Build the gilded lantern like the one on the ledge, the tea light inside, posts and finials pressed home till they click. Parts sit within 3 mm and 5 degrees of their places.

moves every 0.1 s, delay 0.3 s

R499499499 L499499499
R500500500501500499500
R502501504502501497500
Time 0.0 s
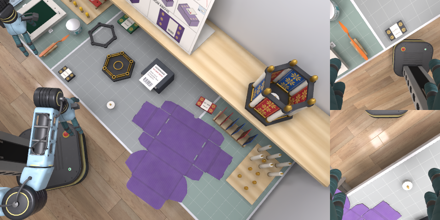C573 R412736314500600500480500598112t519434631i519566631m481566631r481434631e400690239 L366719391500600500520500402112t519566631i519434631m481434631r481566631e300683425

R506502512506501492500
R511503522510502486500
R515502534516501480500e500499503
R516498546523499476500e500498503
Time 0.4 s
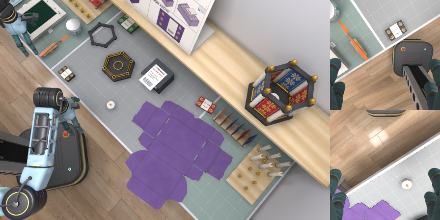C573 R413736315502600501480499598112t519434631i519566631m481566631r481434631e400690239 L366719391500600500520500402112t519566631i519434631m481434631r481566631e300683425

R513491559530496472500e500496505
R504480570536490470500e500498506 Le500499500
R491472577541483470500e500500505 Le500499500
R483472572543475471500e500506499 Le500498500
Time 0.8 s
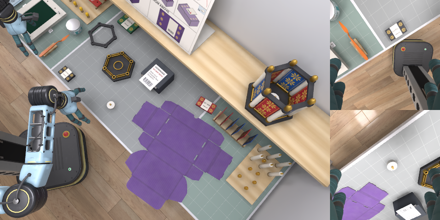C573 R419737327523595519479486597112t519434631i519566631m481566631r481434631e400690240 L366719391500600500520500402112t519566631i519434631m481434631r481566631e300683425

R482484556539469472500e499517489
R479501535533463472500e498526477
R470516515526457470500e496530471
R468513499519451465500e495521468
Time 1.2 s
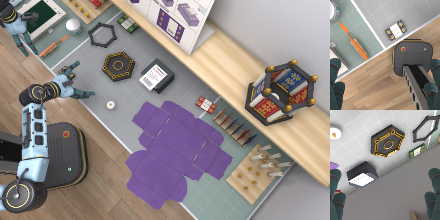C573 R417728355543561567448456573112t519434631i519566631m481566631r481434631e400691242 L366719391500600500520500402112t519566631i519434631m481434631r481566631e300683425

R469492489514448460500e496501468
R452467485512444465500e498478476 L498500499
R423458480505439478500e501464486
R402470468490438488500e500458493
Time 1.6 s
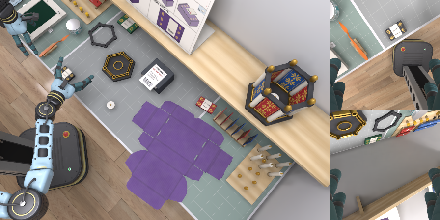C573 R410730359522532592412466533112t519434631i519566631m481566631r481434631e399697235 L366719391500600500520500402112t519566631i519434631m481434631r481566631e300683425

R404495450471443491500e499460499
R427517433457454487500e497461500
R460530422449467480500e496464500
R492534419446480474500e495466501
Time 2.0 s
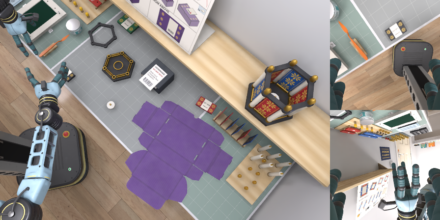C573 R384718353467528590406489469112t519434631i519566631m481566631r481434631e399688229 L366719391500600500520500402112t519566631i519434631m481434631r481566631e300683425

R517528422448491469500e494468502
R533519430454500466500e493470503
R540508440461506466500e493474503
R540499451469509469500e494478503
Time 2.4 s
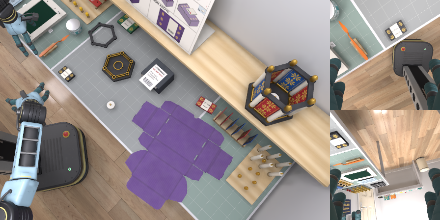C573 R372729325455580540419482445112t519434631i519566631m481566631r481434631e397673227 L366719391500600500520500402112t519566631i519434631m481434631r481566631e300683425

R535494462477510474500e495483503
R526493473484508480500e497488503
R516494484491505487500
hold
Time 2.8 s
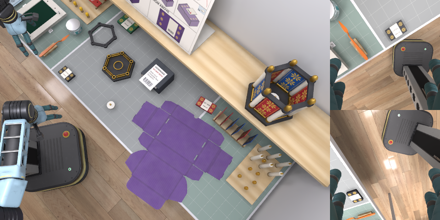C573 R383732309485598510411491455112t519434631i519566631m481566631r481434631e396667227 L366719391500600500520500402112t519566631i519434631m481434631r481566631e300683425

R502498496498501497500
hold
hold
hold
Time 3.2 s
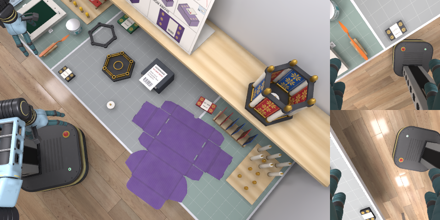C573 R389730303500600500408500461112t519434631i519566631m481566631r481434631e395664228 L366719391500600500520500402112t519566631i519434631m481434631r481566631e300683425

hold
hold
R499499498
hold
hold
R498500498
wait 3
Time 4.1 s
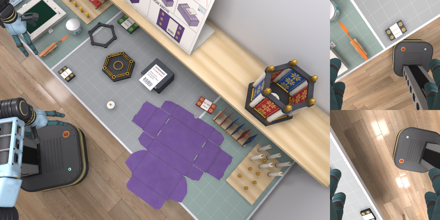C573 R389730303500600500408500461112t519434631i519566631m481566631r481434631e395664227 L366719391500600500520500402112t519566631i519434631m481434631r481566631e300683425

B501499502
B504495509
B509488520
R501500498 B515481531
B521476541
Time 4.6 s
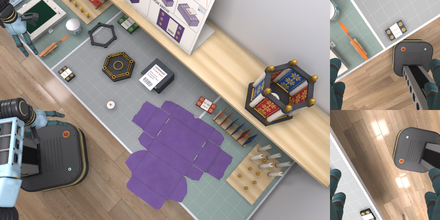C573 R389730303500600500408500461112t519434631i519566631m481566631r481434631e395664227 L366719391500600500520500402112t519566631i519434631m481434631r481566631e300683425

B525471551
B529466559
B533462566
B537459572
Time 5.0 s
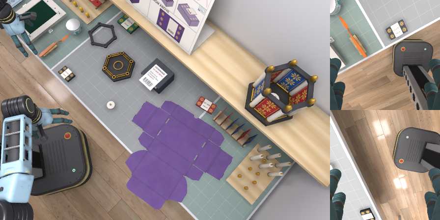C573 R395730305500600500411500454112t519434631i519566631m481566631r481434631e408664230 L364719390500600500528500404112t519566631i519434631m481434631r481566631e296682419

B539457576
B540456579
B540455580
B540455580
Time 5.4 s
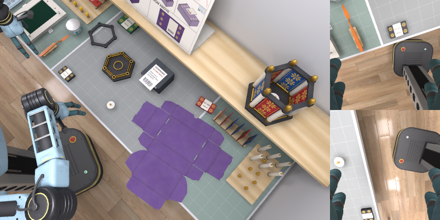C573 R409730310500600500422500437112t519434631i519566631m481566631r481434631e436664239 L362719389500600500546500411112t519566631i519434631m481434631r481566631e290683403

B539457577
B537459573
B535461568
B531465562
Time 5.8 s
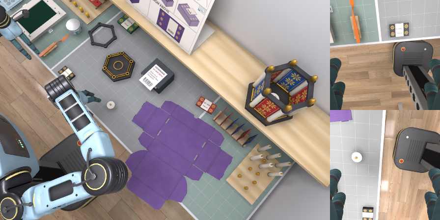C573 R425730321500600500439500421112t519434631i519566631m481566631r481434631e467664258 L360719386500600500566500425112t519566631i519434631m481434631r481566631e286683383

B527470554
B522475545
B517480535
B511486524
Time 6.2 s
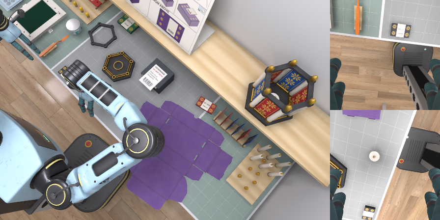C573 R436730333500600500457500410112t519434631i519566631m481566631r481434631e489664280 L360719383500600500580500440112t519566631i519434631m481434631r481566631e287683365

B505492512
hold
hold
hold
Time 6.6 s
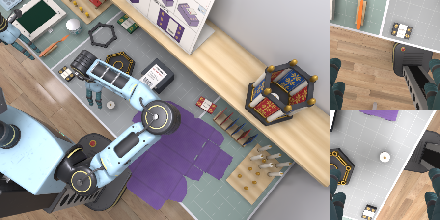C573 R440730341500600500467500405112t519434631i519566631m481566631r481434631e500664294 L359719382500600500586500450112t519566631i519434631m481434631r481566631e289684355

hold
hold
hold
hold
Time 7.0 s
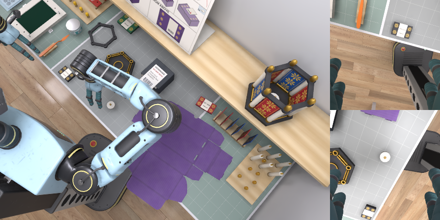C573 R440730340500600500467500405112t519434631i519566631m481566631r481434631e500664294 L358719381500600500586500450112t519566631i519434631m481434631r481566631e289683355

hold
hold
hold
hold
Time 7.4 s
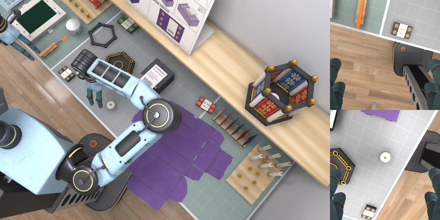C573 R440730340500600500467500405112t519434631i519566631m481566631r481434631e500664294 L359719382500600500586500450112t519566631i519434631m481434631r481566631e289683355

R501504498e500505500 L500504498e500503500
R500512498e500513500 L500512498e500511500
R500522498e500522500 L500521498e500521500
R500529499e500528501 L500529499e500529500
R501533499e500531501 L500533499e500533501
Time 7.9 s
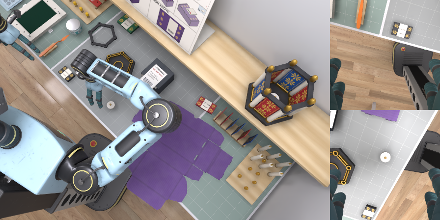C573 R440731340500600500467500405112t519434631i519566631m481566631r481434631e500665294 L359720382500600500586500450112t519566631i519434631m481434631r481566631e289685355

R501533499e500531501 L500533499e500533501
R500531499e500530501 L500531498e500531500
R500528499e500529501 L500528498e500528500
R500525499e500527500 L500524498e500524500
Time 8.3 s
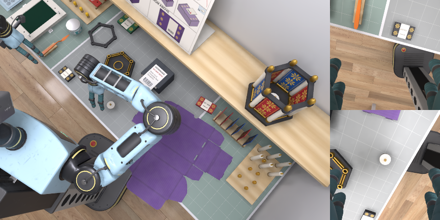C573 R440740340500600500467500405112t519434631i519566631m481566631r481434631e500675294 L359730382500600500586500450112t519566631i519434631m481434631r481566631e289695355

R500518499e500523499 L500518498e500516499
hold
hold
hold
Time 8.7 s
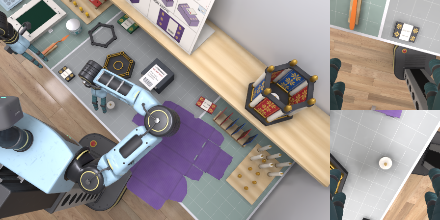C573 R440749340500600500467500405112t519434631i519566631m481566631r481434631e500682295 L359738382500600500586500450112t519566631i519434631m481434631r481566631e289702355

R501501498
hold
hold
R499509500t500503500i500497500m500497500r500503500
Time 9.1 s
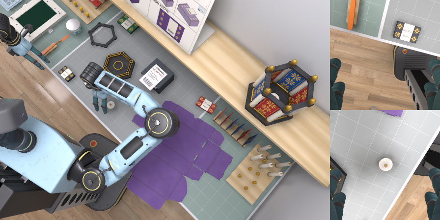C573 R440751340500600500467500405112t519434631i519566631m481566631r481434631e500685294 L359740381500600500586500450112t519566631i519434631m481434631r481566631e289705355

R497518501500499500500t500512500i500488500m500488500r500512500
R495529503500498500500t500512500
R494534504t500511500i500489500m500489500r500511500
R495533504501498500500t500511500i500489500m500489500r500511500
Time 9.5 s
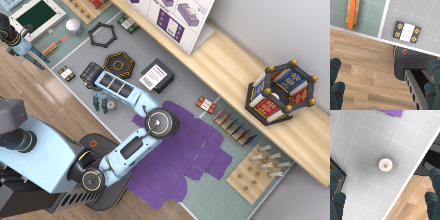C573 R440752340500600500467500405112t519435631i519565631m481565631r481435631e500685294 L359741381500600500586500450112t519566631i519434631m481434631r481566631e289705355

R496526503t500511500i500489500m500489500r500511500
R497516501t500511500i500489500m500489500r500511500
Rt500511500i500489500m500489500r500510500
Rt500511500i500489500m500489500r500511500
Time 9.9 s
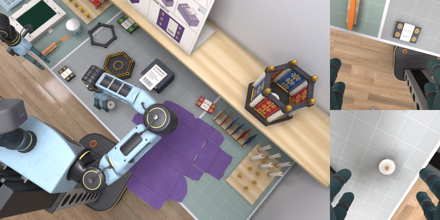C573 R438763342500600499469500405083t519451631i519550632m481551632r481450632e498691299 L359741382500600500586500450112t519566631i519434631m481434631r481566631e289705355

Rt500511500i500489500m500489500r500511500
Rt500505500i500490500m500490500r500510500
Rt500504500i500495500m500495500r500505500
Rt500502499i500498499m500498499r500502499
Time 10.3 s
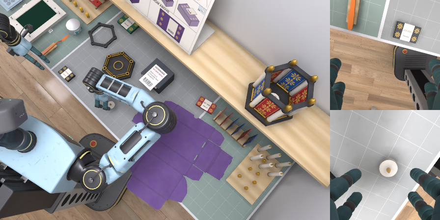C573 R437766343500600500470500405057t519465631i519538632m481538632r481462632e498692300 L359741381500600500586500450112t519566631i519434631m481434631r481566631e289705355

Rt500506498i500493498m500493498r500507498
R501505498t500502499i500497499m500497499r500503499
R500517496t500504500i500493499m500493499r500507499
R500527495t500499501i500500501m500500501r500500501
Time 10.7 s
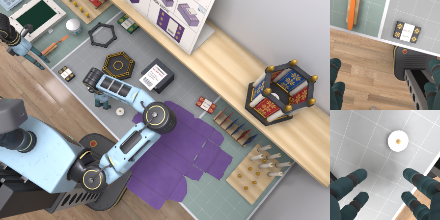C573 R437766343500600500470500405046t519469631i519532631m481532631r481468631e498692300 L359741381500600500586500450112t519566631i519434631m481434631r481566631e289705355

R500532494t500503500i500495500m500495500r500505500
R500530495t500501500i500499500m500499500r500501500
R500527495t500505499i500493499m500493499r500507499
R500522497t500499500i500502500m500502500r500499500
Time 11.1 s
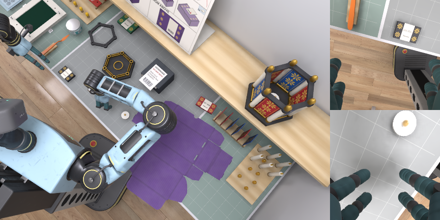C573 R437772342500600500470500405037t519473631i519527631m481527631r481473631e498695301 L359741381500600500586500450112t519566631i519434631m481434631r481566631e289705355

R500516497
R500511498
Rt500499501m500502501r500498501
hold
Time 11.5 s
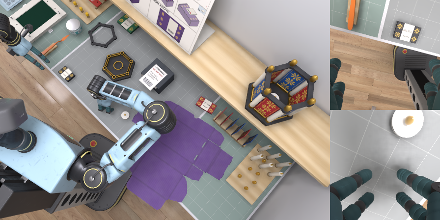C573 R437780341500600500470500405031t519476630i519523630m481523630r481477630e498698302 L359741381500600500586500450112t519566631i519434631m481434631r481566631e289705355

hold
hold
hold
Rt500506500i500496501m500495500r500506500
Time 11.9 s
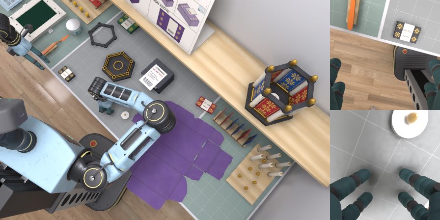C573 R437783341500600500470500405037t519473631i519527631m481527631r481474631e497699303 L359741381500600500586500450112t519566631i519434631m481434631r481566631e289705355

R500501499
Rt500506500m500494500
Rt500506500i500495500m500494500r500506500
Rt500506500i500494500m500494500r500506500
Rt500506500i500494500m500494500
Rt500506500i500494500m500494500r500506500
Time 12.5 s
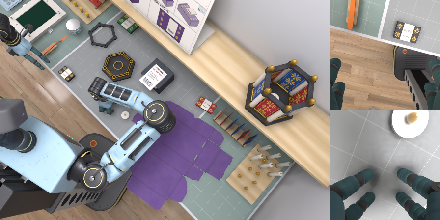C573 R437783341500600500470500405028t519479631i519523631m481522631r481479631e497700303 L359741381500600500586500450112t519566631i519434631m481434631r481566631e289705355

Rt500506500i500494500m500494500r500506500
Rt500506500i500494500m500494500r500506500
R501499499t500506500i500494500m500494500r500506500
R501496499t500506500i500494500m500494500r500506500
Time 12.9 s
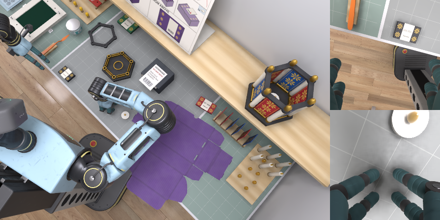C573 R437783341500600500470500405015t519486631i519517631m481516631r481484631e497700303 L359741381500600500586500450112t519566631i519434631m481434631r481566631e289705355

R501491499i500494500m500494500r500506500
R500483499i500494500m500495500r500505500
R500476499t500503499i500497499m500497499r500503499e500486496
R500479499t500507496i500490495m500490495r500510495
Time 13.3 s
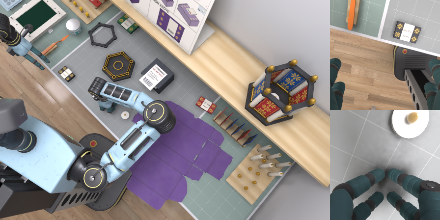C573 R437782341500600500470500405000t519494631i519510631m481508631r481492631e497699303 L359741381500600500586500450112t519566631i519434631m481434631r481566631e289705355

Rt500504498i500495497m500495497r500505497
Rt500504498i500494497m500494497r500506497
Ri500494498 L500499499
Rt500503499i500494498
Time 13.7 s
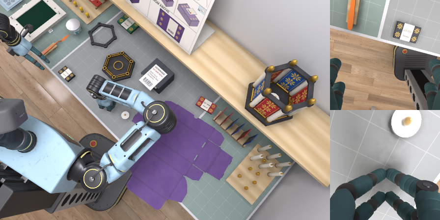C573 R437776341500600500470500405000t519496631i519508631m481506631r481494631e498695301 L359741381500600500586500450112t519566631i519434631m481434631r481566631e289705355

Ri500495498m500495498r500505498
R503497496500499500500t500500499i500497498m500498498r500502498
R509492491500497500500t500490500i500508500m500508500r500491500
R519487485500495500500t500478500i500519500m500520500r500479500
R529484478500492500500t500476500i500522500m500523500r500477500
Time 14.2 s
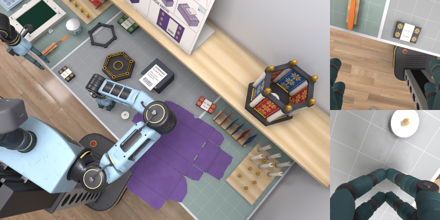C573 R437775341500600500470500405000t519495631i519508631m481507631r481494631e498695301 L358741382500600500586500450112t519566631i519434631m481434631r481566631e289705355

R537485474500490500500m500518500r500482500
R541490473499489500500
R538495476499491500500t500498500i500503500r500496500
R530499481499493500500i500501500m500501500r500499500
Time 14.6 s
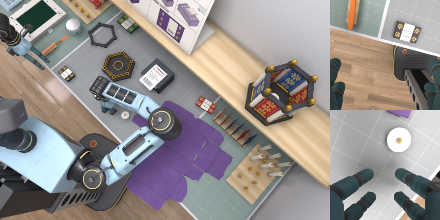C573 R445771335500600501477500403038t519472631i519527631m481526631r481473631e504693292 L359741382500600500586500450112t519566631i519434631m481434631r481566631e289705355

R521501487
R511501493500497499500
hold
hold
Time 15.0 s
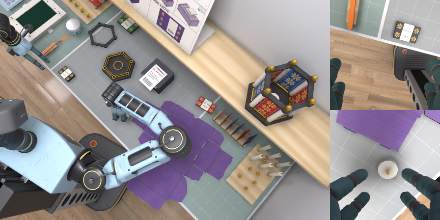C573 R455770329499600500486500401044t519470631i519530631m481530631r481470631e510694281 L359740381500600500586500450112t519566631i519434631m481434631r481566631e289705355

R500500499500500500500
hold
R500502499t500501500i500499500r500501500
R498512499t500504499i500494499m500494499r500506499
R495523499t500503500i500497500m500497500r500503500e497505511
R494529499t500503499i500495499m500495499r500505499e497508513
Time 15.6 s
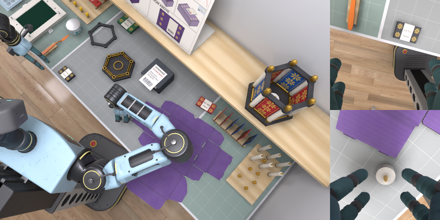C573 R457770328500600500488500401044t519470631i519530631m481530631r481470631e511695278 L359741382500600500586500450112t519566631i519434631m481434631r481566631e289705355

R495528499t500499500i500500501m500500501r500500501
R497522499t500503499i500495499m500495499r500505499
R498517498t500500501i500501501m500501501r500499501
Ri500501500m500501500r500499500
